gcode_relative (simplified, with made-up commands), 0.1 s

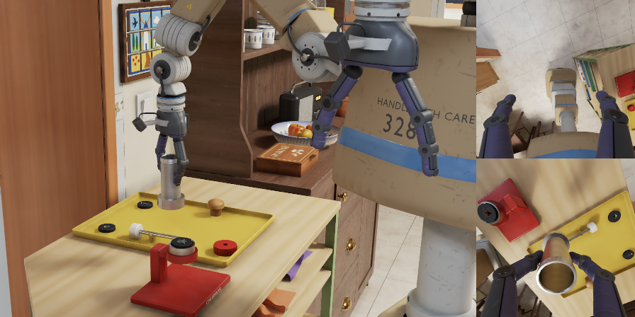R 156 -575 194, 0 -1 -100, -22 -98 1, 36, tips 0 -26 146, 0 27 146. L 404 68 434, 0 0 -100, 0 -100 0, 126, tips 0 75 146, 0 -74 147. Base. Camera 1030 451 633, -70 -66 -28, -69 72 2

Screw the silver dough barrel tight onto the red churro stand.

T1 G91 G1 X13.8 Y20.9 Z6.2 A0.0 B-0.1 C8.0 S21.3
